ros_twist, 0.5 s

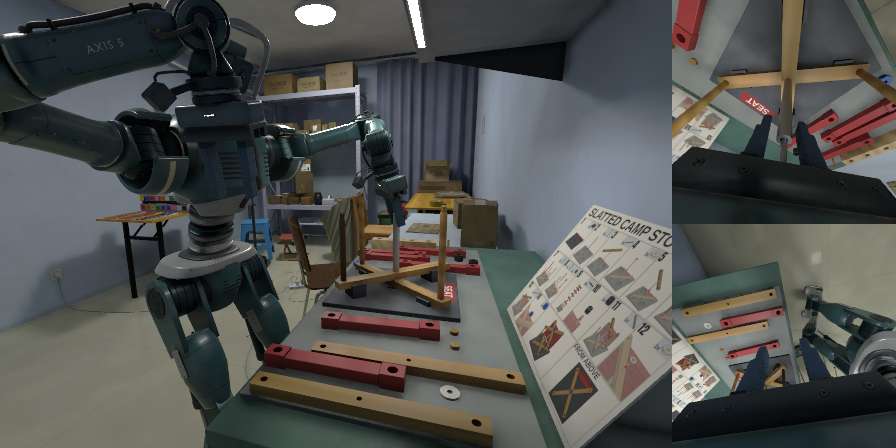R 377 -281 336, -6 18 -98, -97 -23 2, 43. L 460 201 210, 19 18 -97, -67 74 0, 34. Base. Camera 750 -624 375, -49 85 -19, 87 50 -3

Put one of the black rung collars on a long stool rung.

right_twist: {linear: {x: 0.000, y: 0.000, z: 0.000}, angular: {x: 0.00, y: 0.00, z: 0.00}}
right_gripper: {position: 0.043}
left_twist: {linear: {x: 0.014, y: 0.036, z: 0.044}, angular: {x: -0.09, y: 0.08, z: 0.24}}
left_gripper: {position: 0.034}
cmd_vel: {linear: {x: 0.000, y: 0.000}, angular: {z: 0.000}}
